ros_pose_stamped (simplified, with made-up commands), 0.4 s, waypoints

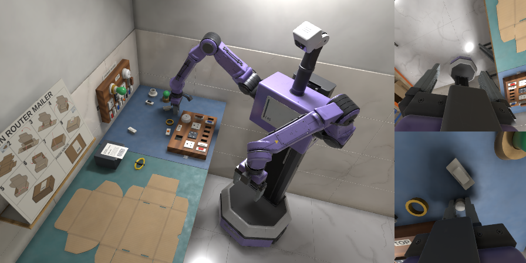R 260 -603 16, 0 0 -100, -84 -54 0, 25. L 554 141 273, 0 0 -100, 0 -100 0, 94. Base. Camera 1171 415 1162, -54 -48 -69, -72 69 7
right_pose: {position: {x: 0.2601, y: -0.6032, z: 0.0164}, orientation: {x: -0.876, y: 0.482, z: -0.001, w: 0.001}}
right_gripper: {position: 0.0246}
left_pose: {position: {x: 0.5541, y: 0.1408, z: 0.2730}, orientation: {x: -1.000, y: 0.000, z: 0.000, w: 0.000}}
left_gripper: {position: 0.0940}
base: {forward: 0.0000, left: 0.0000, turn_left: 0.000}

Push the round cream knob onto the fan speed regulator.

right_pose: {position: {x: 0.2691, y: -0.5786, z: 0.0602}, orientation: {x: -0.876, y: 0.481, z: -0.001, w: 0.001}}
right_gripper: {position: 0.0003}
left_pose: {position: {x: 0.5541, y: 0.1409, z: 0.2731}, orientation: {x: -1.000, y: 0.000, z: 0.000, w: 0.000}}
base: {forward: -0.0003, left: 0.0000, turn_left: 0.000}
